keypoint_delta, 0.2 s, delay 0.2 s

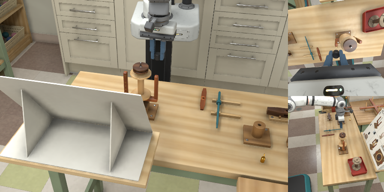R 44 572 966, 0 100 0, -96 0 27, 20. Camera 830, 0 61 79, 100 0 0

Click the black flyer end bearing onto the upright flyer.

R445506510481501509519501493
